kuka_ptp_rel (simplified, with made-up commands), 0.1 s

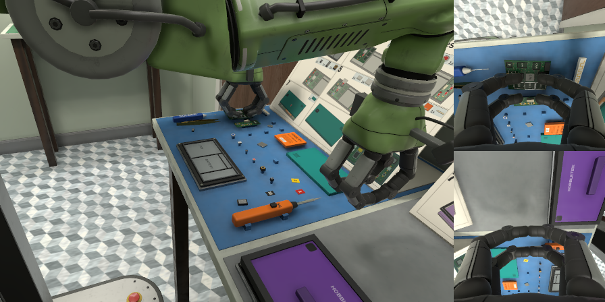R joints 10 -23 65 58 136 125 -54, 455 -265 85, -1 0 -100, -100 0 1, 0, tips 18 -6 126, 18 4 126, -18 6 126, -18 -6 126. L joints -1 -5 33 66 148 116 -43, 483 165 10, -1 -11 -99, 99 -10 0, 20, tips 18 18 131, 18 -18 131, -18 -18 130, -18 18 130. Torso joints 811. Base. Camera 147 -485 350, 36 77 -53, 92 -39 6

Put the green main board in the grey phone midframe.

R: SET_thumb({thumb_x 0.0, thumb_y -3.0, thumb_z 2.4})
R: SET_index({index_x 0.0, index_y 5.8, index_z 4.5})
R: SET_middle({middle_x 0.0, middle_y 5.1, middle_z 4.3})
R: SET_ring({ring_x 0.0, ring_y -4.8, ring_z 4.3})
L: GRIP(11.7)
L: SET_thumb({thumb_x 0.0, thumb_y -2.0, thumb_z 0.0})
L: SET_index({index_x 0.0, index_y 2.0, index_z 0.0})
L: SET_middle({middle_x 0.0, middle_y 3.0, middle_z 0.0})
L: SET_ring({ring_x 0.0, ring_y -2.0, ring_z 0.0})
